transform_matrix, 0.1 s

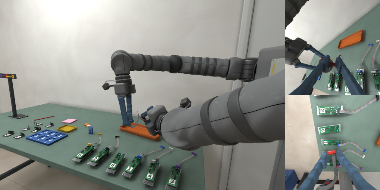R 627 -181 212, -12 11 -99, -34 -94 -7, 23. L 553 -123 243, 20 -95 -24, -49 11 -86, 16. Camera 626 400 430, -10 -98 -18, -100 9 2
right matrix: 0.934 -0.336 -0.121 0.627 -0.324 -0.939 0.114 -0.181 -0.152 -0.068 -0.986 0.212; gripper: 0.023
left matrix: -0.847 -0.494 0.195 0.553 -0.285 0.112 -0.952 -0.123 0.448 -0.862 -0.235 0.243; gripper: 0.016

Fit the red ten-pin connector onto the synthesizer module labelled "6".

right matrix: 0.945 -0.305 -0.119 0.628 -0.294 -0.951 0.101 -0.180 -0.144 -0.060 -0.988 0.208; gripper: 0.000
left matrix: -0.844 -0.504 0.186 0.551 -0.278 0.113 -0.954 -0.123 0.459 -0.856 -0.236 0.245; gripper: 0.000
